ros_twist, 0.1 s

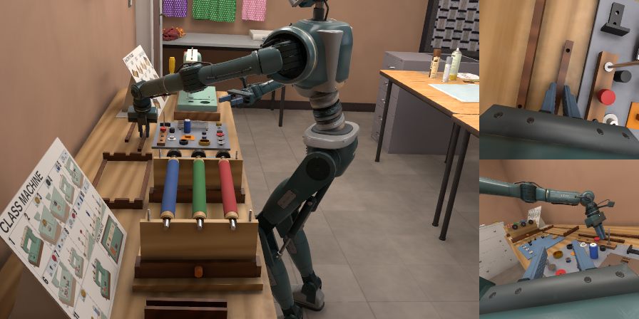R 392 -49 142, 16 99 1, 99 -16 0, 49. L 638 185 17, 17 -30 -94, -87 -49 0, 13. Base. Camera -474 1685 651, 39 -85 -37, -90 -43 5

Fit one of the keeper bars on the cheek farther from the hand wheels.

right_twist: {linear: {x: 0.000, y: 0.000, z: 0.000}, angular: {x: 0.00, y: 0.00, z: 0.00}}
right_gripper: {position: 0.049}
left_twist: {linear: {x: 0.000, y: 0.000, z: 0.078}, angular: {x: 0.00, y: 0.00, z: 0.00}}
left_gripper: {position: 0.000}
cmd_vel: {linear: {x: 0.000, y: 0.000}, angular: {z: 0.00}}
